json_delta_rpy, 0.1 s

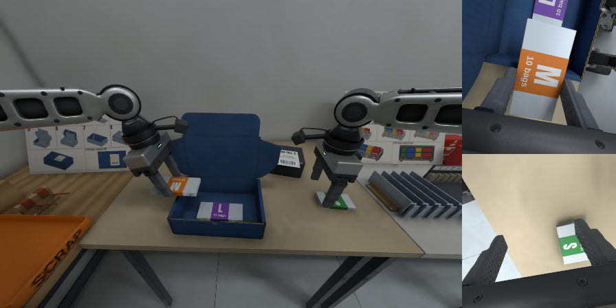R 423 -217 106, 0 -1 -100, 100 -10 0, 85. L 412 170 121, 0 -25 -97, -100 1 0, 55. Base. Camera 129 4 401, 83 4 -55, 5 -100 0

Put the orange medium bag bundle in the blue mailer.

{"right": {"position": {"x": 9.8, "y": -19.9, "z": -4.2}}, "left": {"position": {"x": 0.0, "y": -23.0, "z": -3.7}, "grip": 0.41}}
